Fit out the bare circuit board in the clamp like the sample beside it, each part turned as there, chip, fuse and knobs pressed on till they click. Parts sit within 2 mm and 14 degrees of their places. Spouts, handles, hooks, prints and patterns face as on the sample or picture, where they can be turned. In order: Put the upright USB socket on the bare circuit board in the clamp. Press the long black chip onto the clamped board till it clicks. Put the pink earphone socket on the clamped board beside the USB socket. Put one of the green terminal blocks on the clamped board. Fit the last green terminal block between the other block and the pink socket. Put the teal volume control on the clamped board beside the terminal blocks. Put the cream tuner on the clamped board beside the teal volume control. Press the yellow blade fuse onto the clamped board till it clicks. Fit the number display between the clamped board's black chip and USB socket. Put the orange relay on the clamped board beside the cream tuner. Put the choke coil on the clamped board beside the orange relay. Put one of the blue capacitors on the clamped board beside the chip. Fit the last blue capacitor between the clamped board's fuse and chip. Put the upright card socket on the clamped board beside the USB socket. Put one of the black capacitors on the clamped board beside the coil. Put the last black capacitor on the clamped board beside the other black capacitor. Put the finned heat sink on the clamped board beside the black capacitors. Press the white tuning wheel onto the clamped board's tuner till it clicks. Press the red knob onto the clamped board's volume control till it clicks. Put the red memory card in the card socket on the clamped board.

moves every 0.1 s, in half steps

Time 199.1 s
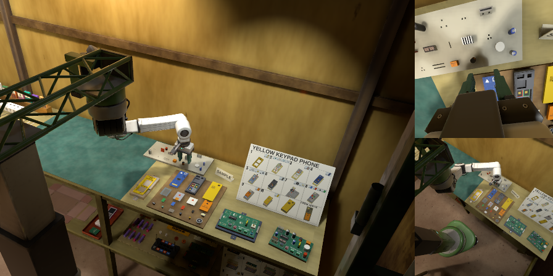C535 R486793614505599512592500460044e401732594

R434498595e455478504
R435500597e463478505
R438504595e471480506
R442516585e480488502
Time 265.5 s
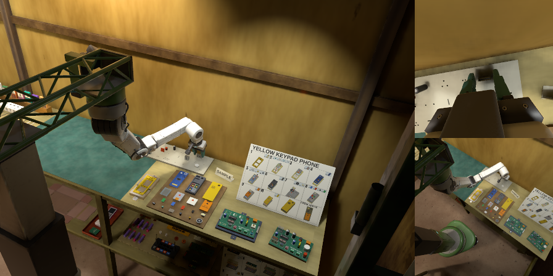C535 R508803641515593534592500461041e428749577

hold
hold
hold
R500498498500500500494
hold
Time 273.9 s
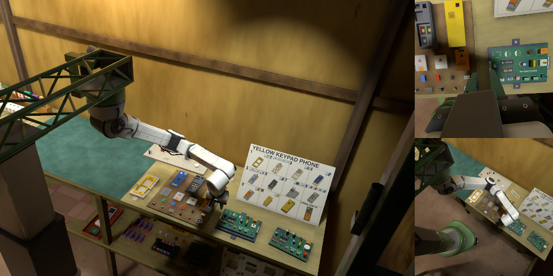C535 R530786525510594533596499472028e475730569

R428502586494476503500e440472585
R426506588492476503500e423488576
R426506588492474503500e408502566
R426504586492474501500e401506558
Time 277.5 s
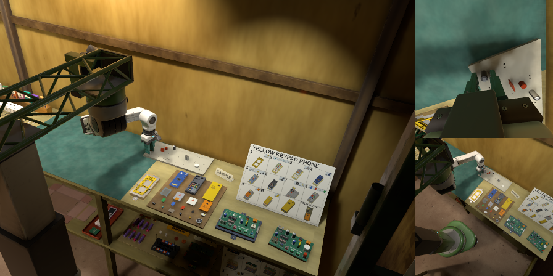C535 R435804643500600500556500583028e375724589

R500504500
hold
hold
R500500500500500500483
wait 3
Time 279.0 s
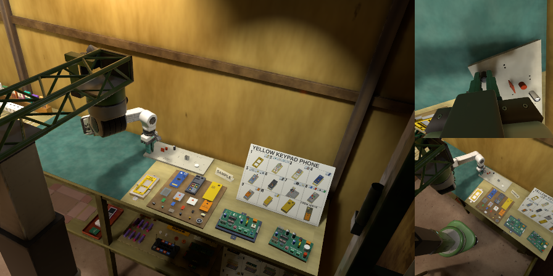C535 R435804643500600500556500583015e376725588

R500492498500508500500
R500488498500516500500
R500490500
R500496500500504500500
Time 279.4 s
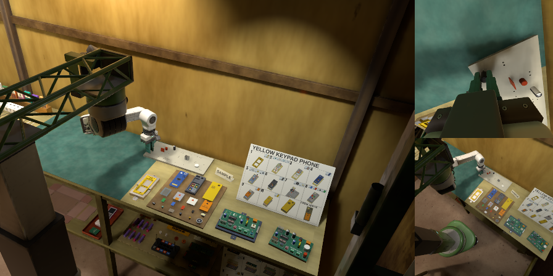C535 R435803643500600501562500579014e375724589

R500498500
hold
hold
R502478498500508500500e493484507
R505456494500518500500e487472511
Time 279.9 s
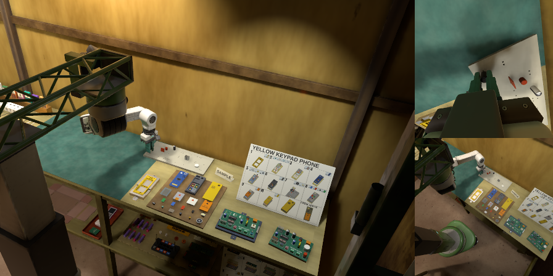C535 R435801643500600501564499577014e374723589

R516438481500528500500e485468513
R531438467500534500500e489470513
R546454452500538500500
R557474443500540500500
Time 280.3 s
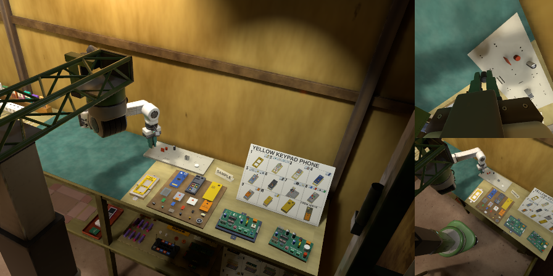C535 R441790637500600501580499560014e372717592

R564490437500540502500
R564496435500540500500
R564500435498540500500e529500517
R562500435498540500500e534498519
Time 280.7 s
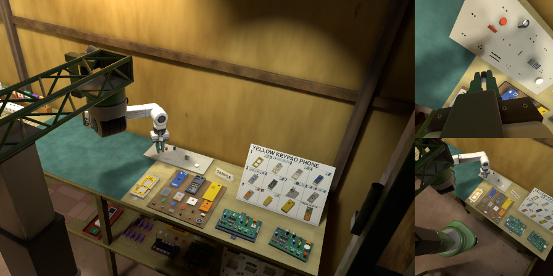C535 R454788623500600501594499535014e377717594

R564500435500540500500e538498519
R564500435500538500500e543502518
R564500435500538500500e548502520
R562500435500540500500
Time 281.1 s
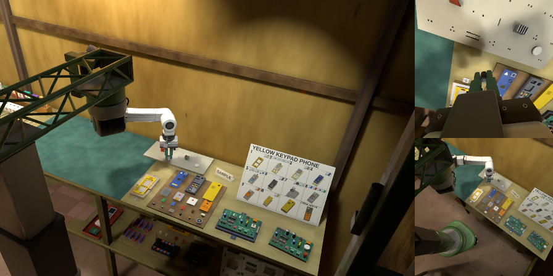C535 R466788611500600501599500510014e386717598

R562500435500540500500
R564500435500540500500
R564500435500540500500
R564498435500538500500e569498516
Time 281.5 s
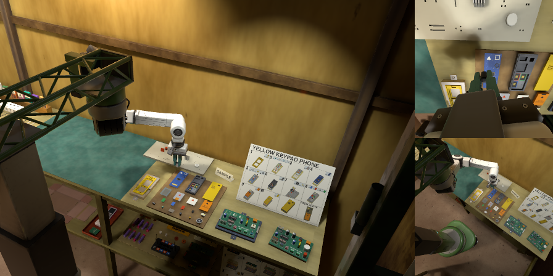C535 R479789598500600501598500481014e399718602

R564500435500538500500e573496514
R564500435500540500500e575500511
R562500435498540500500e576502505
R562498435498540500500e578500501
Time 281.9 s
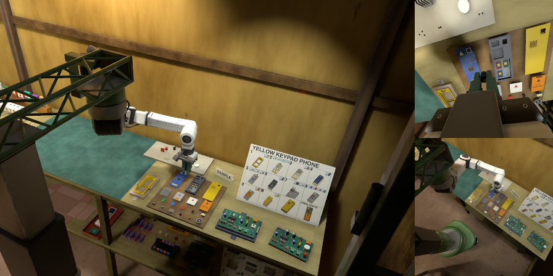C535 R492789584500600501589500454014e415718604

R564500437500540498500e581500497
R564500435500540498500e583500493
R564500435500538500500e585498489
R564498435500538500500
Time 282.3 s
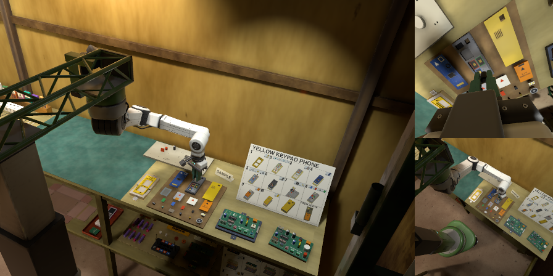C535 R507789569500600500569500428014e432718602

R564500435500540500500
R562500435500540498500
R562500435500538498500e583492473
R562500435500538500500
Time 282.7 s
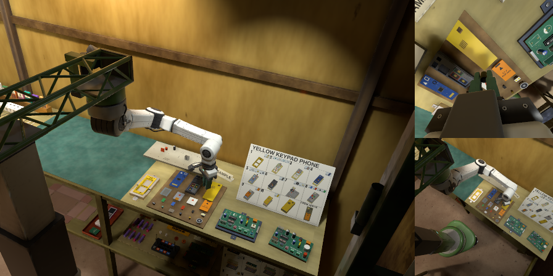C535 R520789555501600500546500411014e450717597

R564498437500540500500
R564498437500540498500
R565498439500540498500
R567500442500540500500e579486451
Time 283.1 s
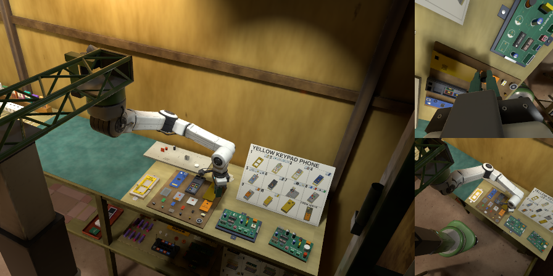C535 R533789542501600500518500402014e466716589

R571500444500540500500e577482446
R573500448500538500500e571486442
R576502452500538498500e566488437
R576508454498540498500e562490433
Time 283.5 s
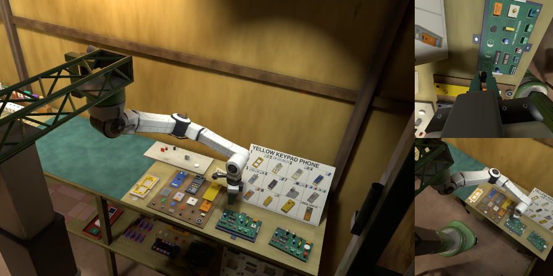C535 R549789531500600500490500401014e482713576

R570524460500540498500
R557540467500536500500
R536546479500528500500
R515544491500520498500
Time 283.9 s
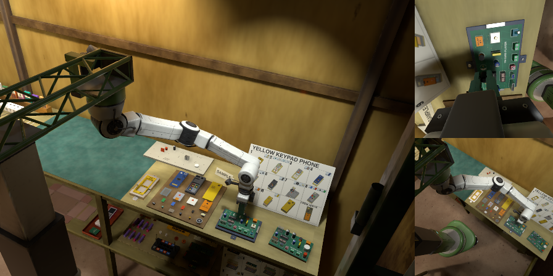C535 R560795524500600500467500406014e491713562

R504530500500510498500
R500518500
hold
hold
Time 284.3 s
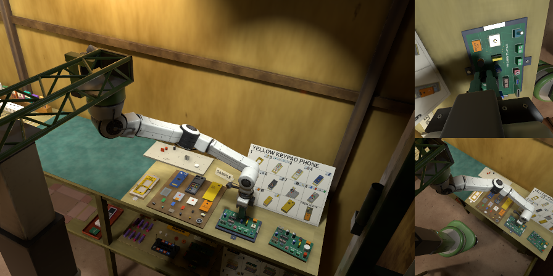C535 R561801523501600500460500408014e491716559

hold
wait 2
R498498502
hold
hold
